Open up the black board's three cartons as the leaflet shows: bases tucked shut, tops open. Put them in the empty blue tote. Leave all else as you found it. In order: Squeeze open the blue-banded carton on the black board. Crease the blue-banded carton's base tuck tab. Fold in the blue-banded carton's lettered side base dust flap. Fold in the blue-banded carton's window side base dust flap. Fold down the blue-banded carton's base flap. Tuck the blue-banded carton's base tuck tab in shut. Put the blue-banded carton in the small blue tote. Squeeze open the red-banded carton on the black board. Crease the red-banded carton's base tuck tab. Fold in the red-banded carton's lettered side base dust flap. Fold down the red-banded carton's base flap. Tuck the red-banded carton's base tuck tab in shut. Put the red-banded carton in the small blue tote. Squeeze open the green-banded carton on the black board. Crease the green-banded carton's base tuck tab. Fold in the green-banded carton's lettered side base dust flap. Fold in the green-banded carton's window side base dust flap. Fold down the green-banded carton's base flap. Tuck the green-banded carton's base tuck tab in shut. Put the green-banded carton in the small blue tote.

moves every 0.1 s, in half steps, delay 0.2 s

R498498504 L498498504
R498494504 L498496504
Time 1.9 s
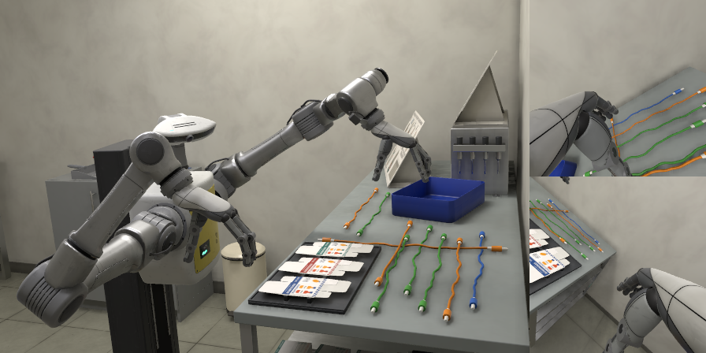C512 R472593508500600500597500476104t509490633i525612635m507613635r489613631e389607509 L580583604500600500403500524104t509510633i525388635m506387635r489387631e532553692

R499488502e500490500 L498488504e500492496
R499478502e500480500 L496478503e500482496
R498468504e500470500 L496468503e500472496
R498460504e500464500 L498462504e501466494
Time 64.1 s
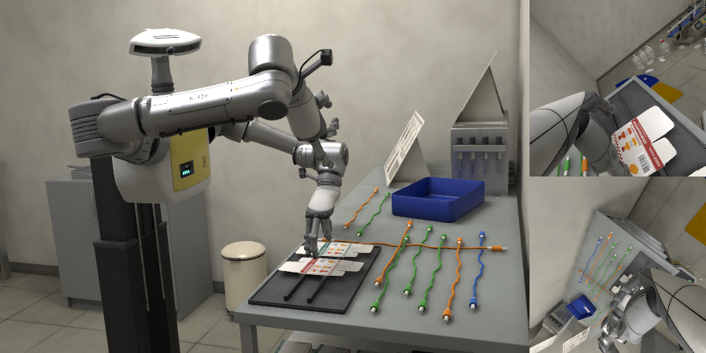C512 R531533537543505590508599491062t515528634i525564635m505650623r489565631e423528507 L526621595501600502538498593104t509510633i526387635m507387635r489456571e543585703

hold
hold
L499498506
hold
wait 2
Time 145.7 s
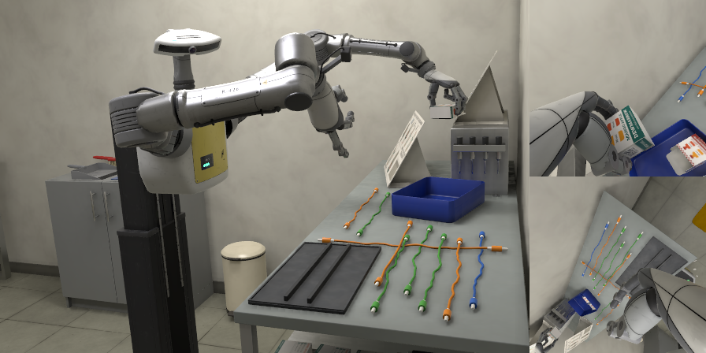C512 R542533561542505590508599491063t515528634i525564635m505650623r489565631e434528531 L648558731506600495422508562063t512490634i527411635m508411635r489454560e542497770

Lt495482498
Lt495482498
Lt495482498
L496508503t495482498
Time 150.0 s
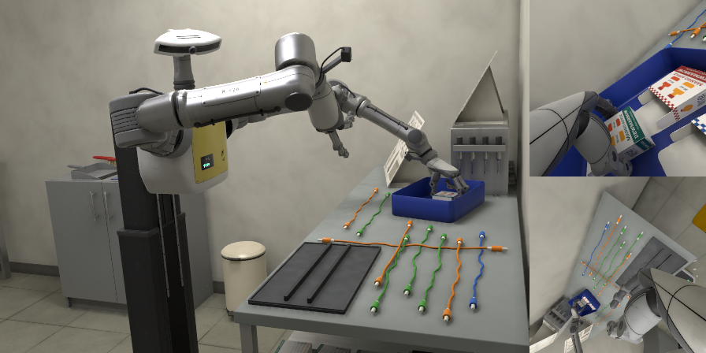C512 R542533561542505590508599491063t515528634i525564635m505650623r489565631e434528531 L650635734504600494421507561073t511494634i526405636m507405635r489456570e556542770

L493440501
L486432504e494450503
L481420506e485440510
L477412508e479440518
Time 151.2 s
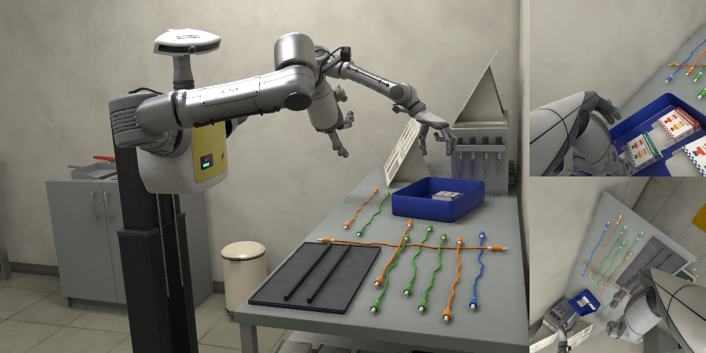C512 R542533561542505590508599491063t515528634i525564635m505650623r489565631e434528531 L641592737505600494421508561073t511494634i526405636m507405635r489456571e543510782

hold
hold
hold
hold
hold
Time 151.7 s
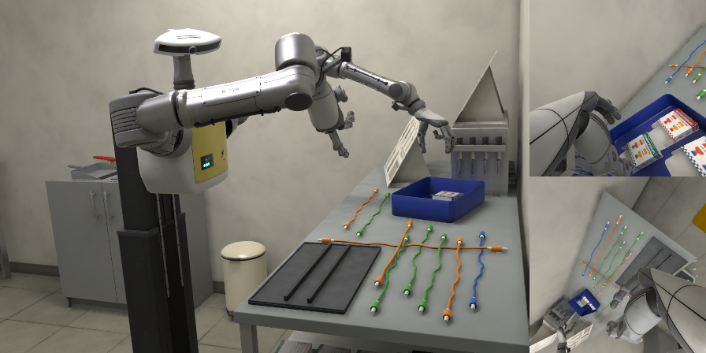C512 R542533561542505590508599491063t515528634i525564635m505650623r489565631e434528531 L641591737504600494421507561073t511494634i526405636m507405635r489456571e542510783

L498498504
hold
L497496501
hold
hold
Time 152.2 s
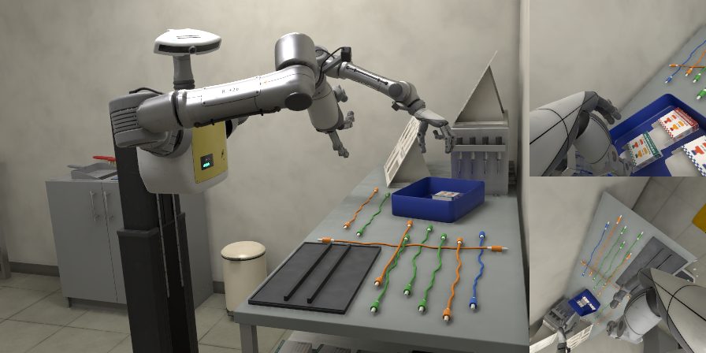C512 R542533561542505590508599491063t515528634i525564635m505650623r489565631e434528531 L641591738504600494421507561073t511494634i526405636m507405635r489456571e542510783

hold
hold
hold
hold
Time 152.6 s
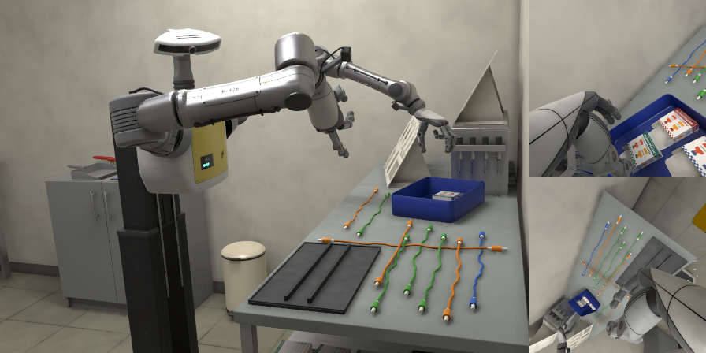C512 R542533561542505590508599491063t515528634i525564635m505650623r489565631e434528531 L641591737504600494421507561073t511494634i526405636m507405635r489456571e542510783

hold
hold
hold
hold
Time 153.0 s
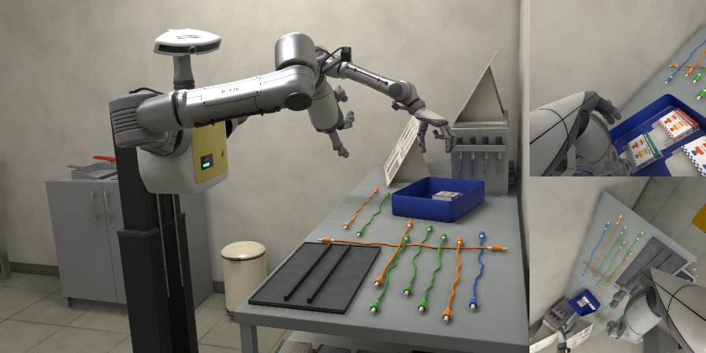C512 R542533561542505590508599491063t515528634i525564635m505650623r489565631e434528531 L641591737504600494421507561073t511494634i526405636m507405635r489456571e542510783

done
